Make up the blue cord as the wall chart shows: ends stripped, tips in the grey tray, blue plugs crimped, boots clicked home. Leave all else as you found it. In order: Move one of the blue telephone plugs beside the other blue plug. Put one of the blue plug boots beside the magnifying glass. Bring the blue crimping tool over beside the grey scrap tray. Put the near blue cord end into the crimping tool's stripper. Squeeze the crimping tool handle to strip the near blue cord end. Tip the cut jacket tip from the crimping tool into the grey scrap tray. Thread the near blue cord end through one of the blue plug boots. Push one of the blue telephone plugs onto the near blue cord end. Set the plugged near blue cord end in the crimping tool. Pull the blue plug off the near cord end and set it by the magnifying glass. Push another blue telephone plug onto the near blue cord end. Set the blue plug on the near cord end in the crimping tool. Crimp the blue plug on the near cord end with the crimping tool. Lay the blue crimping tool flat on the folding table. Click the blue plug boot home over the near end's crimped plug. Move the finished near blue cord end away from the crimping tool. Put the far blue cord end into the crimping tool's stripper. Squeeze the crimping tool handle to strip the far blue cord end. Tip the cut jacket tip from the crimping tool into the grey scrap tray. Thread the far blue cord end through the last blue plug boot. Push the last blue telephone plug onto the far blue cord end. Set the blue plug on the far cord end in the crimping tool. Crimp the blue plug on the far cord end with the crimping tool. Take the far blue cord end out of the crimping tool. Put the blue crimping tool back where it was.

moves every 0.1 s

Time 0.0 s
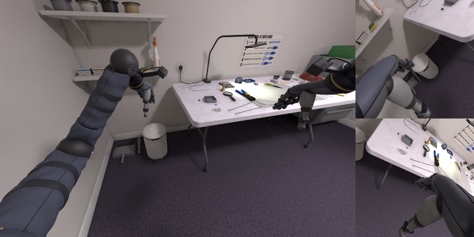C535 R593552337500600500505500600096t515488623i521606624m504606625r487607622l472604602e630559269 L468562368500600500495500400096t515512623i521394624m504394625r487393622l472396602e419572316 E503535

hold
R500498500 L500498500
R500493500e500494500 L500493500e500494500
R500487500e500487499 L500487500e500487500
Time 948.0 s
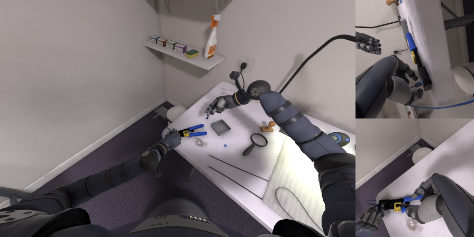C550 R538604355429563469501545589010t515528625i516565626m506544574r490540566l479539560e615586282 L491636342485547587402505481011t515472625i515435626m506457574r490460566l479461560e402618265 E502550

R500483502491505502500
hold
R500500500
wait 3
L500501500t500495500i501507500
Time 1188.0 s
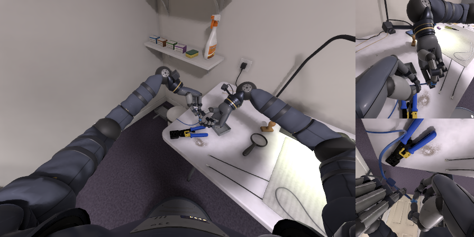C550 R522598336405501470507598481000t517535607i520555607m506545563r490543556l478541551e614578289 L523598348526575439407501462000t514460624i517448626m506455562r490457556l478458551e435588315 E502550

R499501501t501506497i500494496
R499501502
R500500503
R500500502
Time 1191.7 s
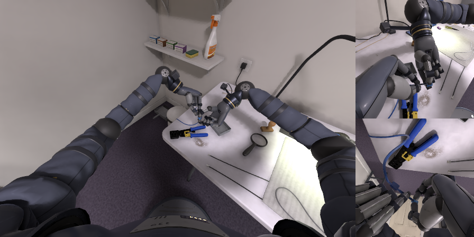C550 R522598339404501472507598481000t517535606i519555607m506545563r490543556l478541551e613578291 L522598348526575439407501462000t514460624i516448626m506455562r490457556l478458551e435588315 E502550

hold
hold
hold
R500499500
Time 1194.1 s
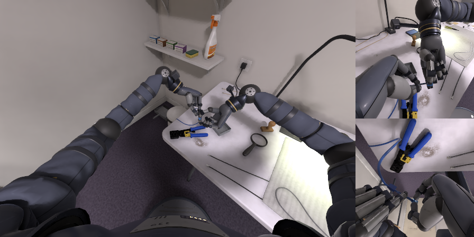C550 R522598338401505489507597479000t518535606i519555607m506545563r490543556l478541551e617577286 L523598348526575439407501462000t515460624i516448626m506455562r490457556l478458551e435588315 E502550

hold
Lt502489496i502511496
R499500501
R499500502
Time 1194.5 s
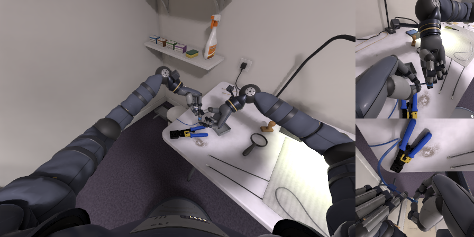C550 R522598338401505489507597478000t518535606i519555607m506545563r490543556l478541551e617577286 L523598348526575439407501462000t515460624i517448626m506455562r490457556l478458551e435588315 E502550

R500501502
R500501502
hold
hold
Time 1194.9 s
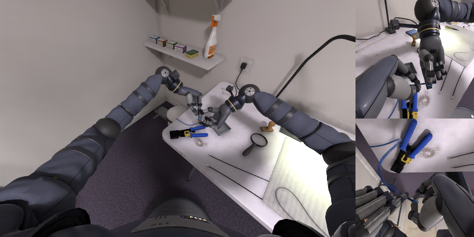C550 R522599339401505489507597478000t517535606i519556608m506545563r490543556l478541551e617577286 L522598348526575439407501462000t514459624i517447626m506455562r490457556l478458551e435588315 E502550

hold
hold
R500499500
R500499499
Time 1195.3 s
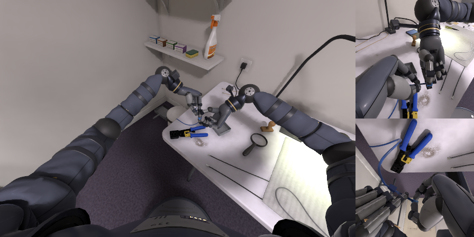C550 R522599339401505489507597478000t517535606i519556608m506545563r490543556l478541551e617577286 L522598348526575439407501462000t514459624i517447626m506455562r490457556l478458551e435588315 E502550

hold
hold
hold
hold
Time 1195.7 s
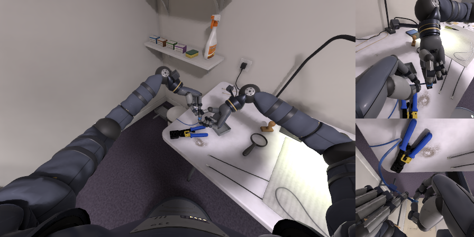C550 R522598339401505489507597479000t517535606i519556608m506545563r490543556l478541551e617577286 L522598348526575439407501462000t514459624i517447626m506455562r490457556l478458551e435588315 E502550

R500500500500500498500
R500500499501500496500
R499500499500500500500
R500501500499501506500
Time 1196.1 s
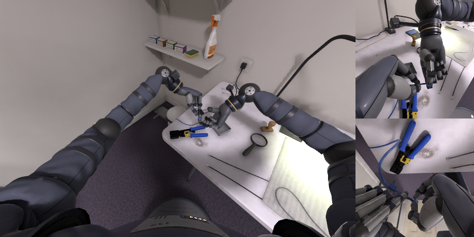C550 R522599339401507489509597479000t517535606i519556608m506545563r490543556l478541551e617577286 L523598348526575439407501462000t514459624i517447626m506455562r490457556l478458551e435588315 E502550

R501501500499502509500
R502501500499502508500
R501499501500500502500
R500498501501498494500
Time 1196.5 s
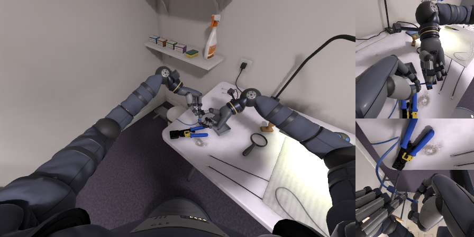C550 R522598339400498491500597478000t517535606i519556608m506545563r490543556l478541551e618579284 L522598348526575439407501462000t514459624i517447626m506455562r490457556l478458551e435588315 E502550

R499497501501497488500
R499498500502497486500
R499498500502498491500
R498500500500500498500
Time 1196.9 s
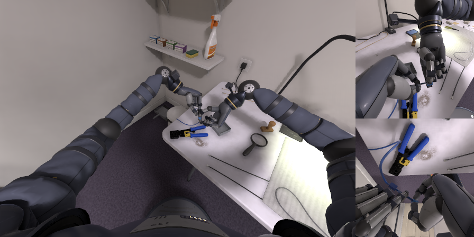C550 R522598339402514488516597480000t517535606i519556608m506545563r490543556l478541551e616575288 L523598348526575439407501462000t514459624i517447626m506455562r490457556l478458551e435588315 E502550

R498501500498502507500
R499502500498503514500
R500502500498503514500
R500502500499502510500
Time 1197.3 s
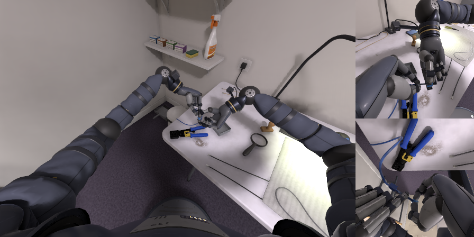C550 R521598339400499491501597477000t517535606i519556608m506545563r490543556l478541551e617579285 L522598348526575439407501462000t514459624i517447626m506455562r490457556l478458551e435588315 E502550

R500501500500500501500
R501500500501498493500
R501500500502497488500e499485510
R501499501502497487500
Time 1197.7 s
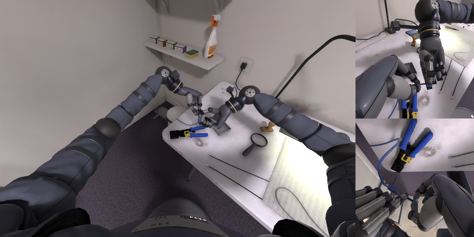C550 R522599339401505489508597479000t517535606i519556608m506545563r490543556l478541551e617577286 L523598348526575439407501462000t514459624i517447626m506455562r490457556l478458551e435588315 E502550

hold
R500499500500500499500
R501500500499501505500
R500500500499502508500
